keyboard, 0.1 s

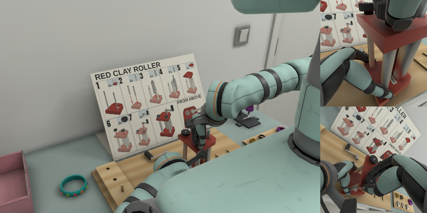R 103 455 632, -1 100 -1, -21 1 98, 21, tips 13 22 104, 18 54 106, 4 57 106. L 88 578 664, 59 74 34, 52 -2 -86, 76, tips 15 6 104, 20 -81 107, 5 -84 107. Base. Camera 614, 0 48 88, 100 0 0

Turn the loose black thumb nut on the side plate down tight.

R> a1 s1 q9 z4 thumb 0 -1 0 index 0 1 0 middle 0 2 0 L> x15 B 0 0 -0.1
